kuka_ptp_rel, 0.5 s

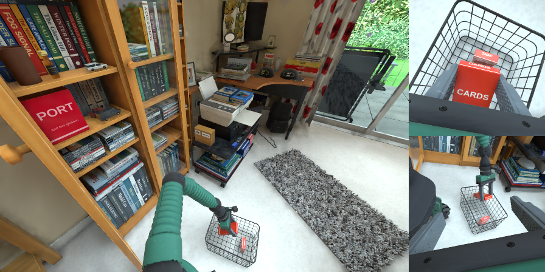R joints 31 33 9 129 59 64 -9, 375 -101 534, 5 86 -50, 88 20 42, 110. L joints 60 92 36 91 -52 11 126, 488 289 188, 32 -36 -87, -75 -67 0, 59. Torso joints 208. Base. Head 52 37. Camera 87 69 1209, 49 62 -61, 78 -62 0

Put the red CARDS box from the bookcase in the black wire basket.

L: PTP_REL {A1 0.12, A2 17.46, A3 3.80, A4 -18.47, A5 0.17, A6 4.37, A7 -11.53}
L: GRIP(49.6)
